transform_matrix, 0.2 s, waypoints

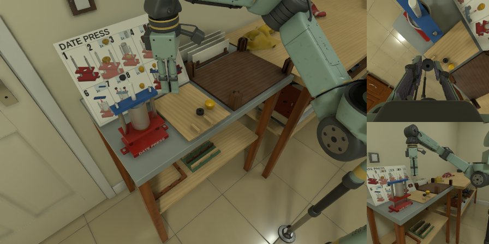R 651 152 230, -1 -1 -100, 54 -84 0, 28. Base. Camera 331 482 575, 44 -51 -74, -78 -62 -4
matrix: 0.840 0.542 -0.009 0.651 0.542 -0.840 -0.005 0.152 -0.010 0.000 -1.000 0.230; gripper: 0.028
base: 0.000 0.000 0.000

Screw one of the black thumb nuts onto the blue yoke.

matrix: 0.831 0.556 0.000 0.672 0.556 -0.831 -0.003 0.191 -0.002 0.003 -1.000 0.254; gripper: 0.000
